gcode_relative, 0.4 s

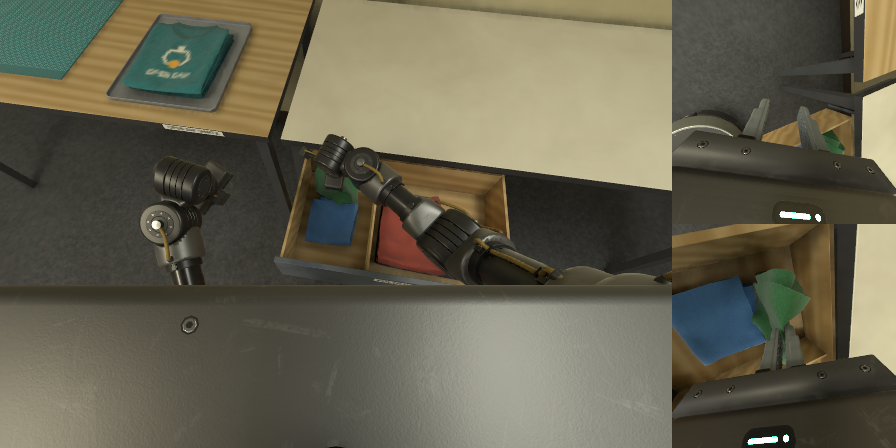R 584 -8 149, 36 -6 -93, 92 -16 37, 7. L 478 287 238, 42 7 -91, 75 -58 30, 40. Base. Head 0 66. Camera 110 0 867, 41 0 -91, 0 -100 0

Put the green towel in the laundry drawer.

T1 G91 G1 X-39.0 Y9.7 Z-16.5 A-0.5 B-2.5 C0.2 S4.7
